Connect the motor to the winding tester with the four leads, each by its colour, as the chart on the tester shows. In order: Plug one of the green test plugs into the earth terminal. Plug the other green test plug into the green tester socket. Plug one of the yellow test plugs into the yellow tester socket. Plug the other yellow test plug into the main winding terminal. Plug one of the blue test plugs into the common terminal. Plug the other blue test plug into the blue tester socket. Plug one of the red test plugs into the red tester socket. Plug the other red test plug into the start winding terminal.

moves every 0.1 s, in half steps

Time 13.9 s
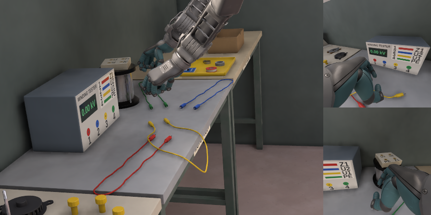C518 R476622738469588464424500565012t517528607i518566607m506544575r490540566e545546817 L482622671481588544592500538012t517472606i517434608m506457575r490460566e543524595

B511524424
B508523429
B507521434
B505519440
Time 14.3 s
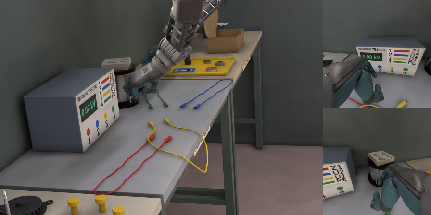C518 R477622738462588470438500579012t517528607i518566607m506543575r490540566e560546801 L470622670491588547598500519012t517472606i517434608m506457575r490460566e514524584

B504517446
B502515452
B502513458
B501510465
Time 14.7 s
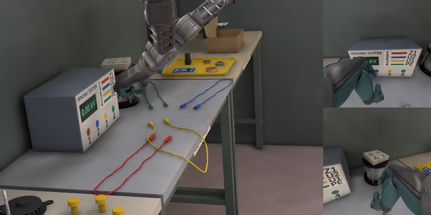C518 R479622738459588476449500586012t517528607i518566607m506543575r490540566e570546789 L463622672497588548600500506012t517472606i517434608m506457575r490460566e494524580

B501508473
B500506480
B500504487
hold
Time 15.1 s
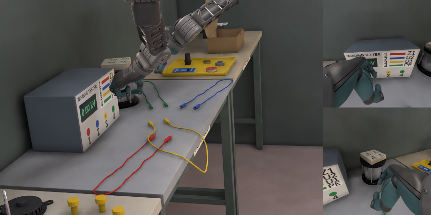C518 R480622737458588478454500589012t517528607i518566607m506543575r490540566e574546783 L461622672499588548600500501012t517472606i517434608m506457575r490460566e485524579

hold
hold
hold
hold
hold
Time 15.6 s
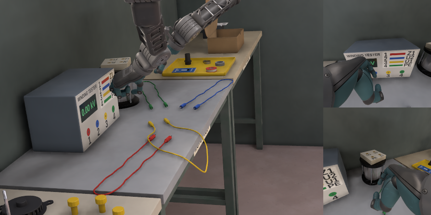C518 R480622738458588478454500589012t517528607i518566607m506543575r490540566e574546783 L461622673499588548600500501012t517472606i517434608m506457575r490460566e485524579

R500504500 L500504500
R500518500e500518500 L500518500e500518500
R500534500e500534500 L500534500e500534500
R500540500e502544501 L500540500e498542499
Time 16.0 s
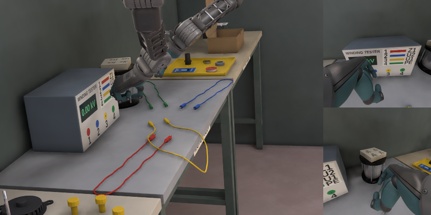C518 R480627738458588478454500589012t517528607i518566607m506544575r490540566e574549783 L461627672499588548600500501012t517472606i517434608m506457575r490460566e485528579

R500532500e502536501 L500532500e498534499
R500518500 L500518500
hold
hold
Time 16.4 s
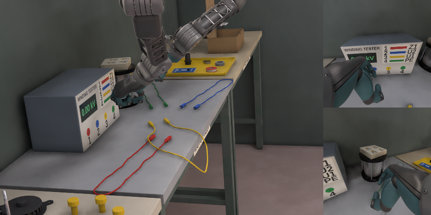C518 R480630738458588478454500589012t517528607i518566607m506543575r490540566e574554783 L461630672499588548600500501012t517472606i517434608m506457575r490460566e485532579

hold
hold
R499506506500488500500
R496512514500476500500
R494514522499466502500
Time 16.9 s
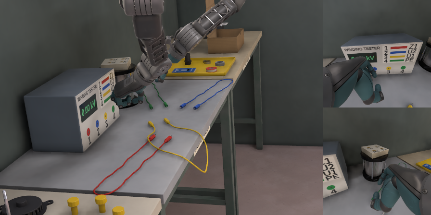C518 R480631739460588475447500585012t517528607i518566607m506543575r490540566e574553787 L461630672499588548600500501012t517472606i517434608m506457575r490460566e485532579

R494514522497462501500
R495514520497460501500
R496514519499462502500
R495512516499462502500
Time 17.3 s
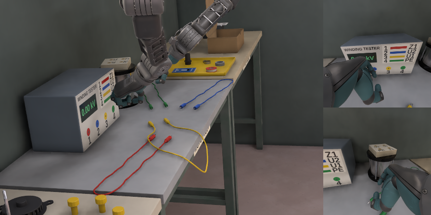C518 R479634742467587464427500568012t517528607i518566607m506543575r490540566e570550800 L461630673499588548600500501012t517472606i517434608m506457575r490460566e485532579

R495510513498462499500
R493508512498460499500e464484562
R494508510497460501500e461484559
R496510511499462502500e463484552
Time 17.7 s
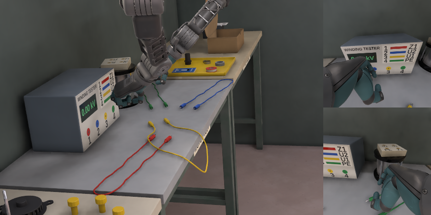C518 R479636744478587455411501546012t517528607i518566607m506543575r490540566e564547812 L461630673499588548600500501012t517472606i517434608m506457575r490460566e485532579

R496508511499462502500
R496508511499462502500
R497508510498460499500
R497508510498462499500
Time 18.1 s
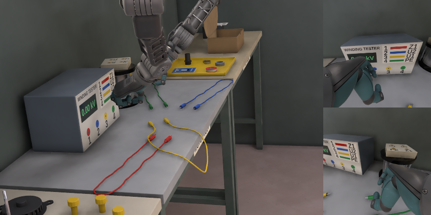C518 R478638746490586451402500520012t517528607i518566607m506543575r490540566e556544821 L461630673499588548600500501012t517472606i517434608m506457575r490460566e485532579

R495510509497462501500
R495514509497462501500
R496518507499462502500
R496530507500472500500
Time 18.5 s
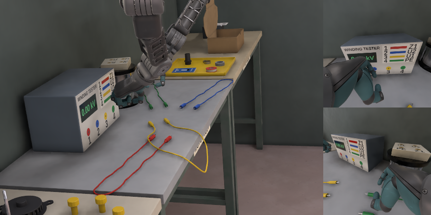C518 R478640748503586449400500494012t517528607i518566607m506543575r490540566e546542827 L461630673499588548600500501012t517472606i517434608m506457575r490460566e485532579

R498538503500482500500
R501530498498490499500
hold
hold
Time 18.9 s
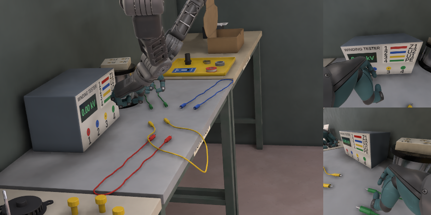C518 R478646748508586449401500485012t517528607i518566607m506543575r490540566e542544827 L461630672499588548600500501012t517472606i517434608m506457575r490460566e485532579

hold
hold
R487520486
R478540474500498500500
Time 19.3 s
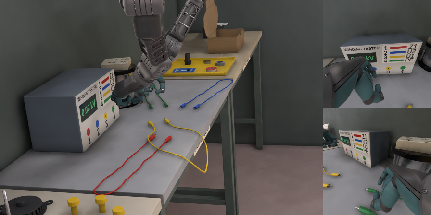C518 R477648747508586449401500485012t517528607i518566607m506543575r490540566e541545826 L461630673499588548600500501012t517472606i517434608m506457575r490460566e485532579

R477548468
R487542479
R495536493
R498532499
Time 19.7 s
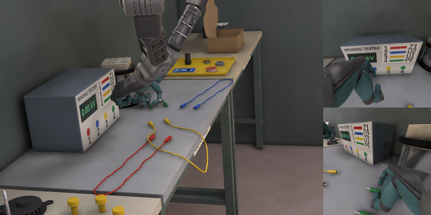C518 R474657743509585449401500484012t517528607i518566607m506543575r490540566e539553819 L461630673499588548600500501012t517472606i517434608m506457575r490460566e485532579

R500520500
R500508500
R502502501502498501500
Rt500505500i500496501
